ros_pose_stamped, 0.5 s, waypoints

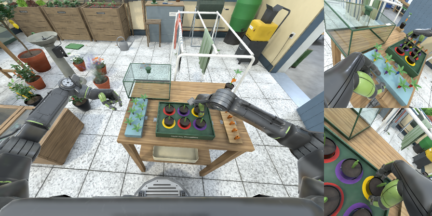R 479 -196 51, 0 0 -100, 100 2 0, 42, tips 15 17 124, 24 74 125, 6 74 125, -10 42 56, -22 42 51. L 474 227 89, -55 -65 -53, -81 57 14, 10, tips 15 -29 124, 16 -64 125, 6 -43 75, -10 -40 66, -21 -39 60. Base. Head 0 52. Camera 99 0 549, 62 0 -78, 0 -100 0
right_pose: {position: {x: 0.4785, y: -0.1959, z: 0.0508}, orientation: {x: 0.701, y: 0.713, z: -0.001, w: 0.002}}
right_gripper: {position: 0.0417}
right_thumb: {thumb_x: 0.0152, thumb_y: 0.0174, thumb_z: 0.1242}
right_index: {index_x: 0.0238, index_y: 0.0740, index_z: 0.1253}
right_middle: {middle_x: 0.0065, middle_y: 0.0742, middle_z: 0.1250}
right_ring: {ring_x: -0.0096, ring_y: 0.0422, ring_z: 0.0561}
right_little: {little_x: -0.0219, little_y: 0.0416, little_z: 0.0509}
left_pose: {position: {x: 0.4742, y: 0.2269, z: 0.0889}, orientation: {x: 0.434, y: -0.761, z: 0.166, w: 0.453}}
left_gripper: {position: 0.0097}
left_thumb: {thumb_x: 0.0153, thumb_y: -0.0289, thumb_z: 0.1240}
left_index: {index_x: 0.0156, index_y: -0.0639, index_z: 0.1249}
left_middle: {middle_x: 0.0061, middle_y: -0.0434, middle_z: 0.0746}
left_ring: {ring_x: -0.0098, ring_y: -0.0401, ring_z: 0.0659}
left_little: {little_x: -0.0211, little_y: -0.0386, little_z: 0.0600}
base: {forward: 0.0000, left: 0.0000, turn_left: 0.000}
head: {pan: -0.001, tilt: 0.899}

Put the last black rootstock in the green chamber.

right_pose: {position: {x: 0.4785, y: -0.1967, z: 0.0509}, orientation: {x: 0.701, y: 0.713, z: -0.002, w: 0.002}}
right_gripper: {position: 0.0540}
right_thumb: {thumb_x: 0.0152, thumb_y: 0.0092, thumb_z: 0.1244}
right_index: {index_x: 0.0241, index_y: 0.0820, index_z: 0.1254}
right_middle: {middle_x: 0.0065, middle_y: 0.0821, middle_z: 0.1253}
right_ring: {ring_x: -0.0097, ring_y: 0.0423, ring_z: 0.0575}
right_little: {little_x: -0.0217, little_y: 0.0411, little_z: 0.0528}
left_pose: {position: {x: 0.4744, y: 0.2269, z: 0.0887}, orientation: {x: 0.433, y: -0.761, z: 0.166, w: 0.453}}
left_gripper: {position: 0.0102}
left_thumb: {thumb_x: 0.0152, thumb_y: -0.0294, thumb_z: 0.1239}
left_index: {index_x: 0.0154, index_y: -0.0643, index_z: 0.1249}
left_middle: {middle_x: 0.0064, middle_y: -0.0436, middle_z: 0.0747}
left_ring: {ring_x: -0.0101, ring_y: -0.0403, ring_z: 0.0665}
left_little: {little_x: -0.0213, little_y: -0.0387, little_z: 0.0598}
base: {forward: 0.0001, left: 0.0000, turn_left: 0.000}
head: {pan: 0.000, tilt: 0.898}
